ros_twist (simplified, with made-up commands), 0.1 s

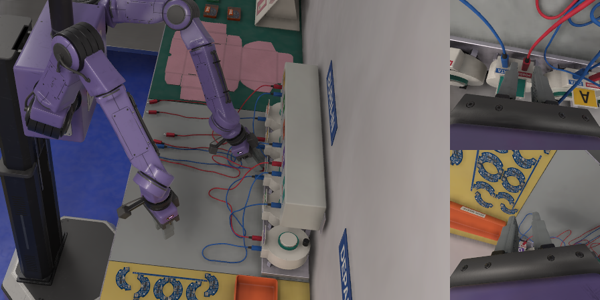R 391 -416 1032, 13 11 -99, -64 77 0, 26. L 633 11 873, 59 0 -81, 0 100 0, 26. Base. Camera 500 -1442 2329, 1 72 -70, 99 7 9

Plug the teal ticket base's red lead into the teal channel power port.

right_twist: {linear: {x: 0.000, y: 0.000, z: 0.000}, angular: {x: 0.00, y: 0.00, z: 0.00}}
right_gripper: {position: 0.026}
left_twist: {linear: {x: -0.145, y: 0.011, z: 0.080}, angular: {x: 0.04, y: 0.17, z: 0.00}}
left_gripper: {position: 0.026}
cmd_vel: {linear: {x: 0.000, y: 0.000}, angular: {z: 0.00}}
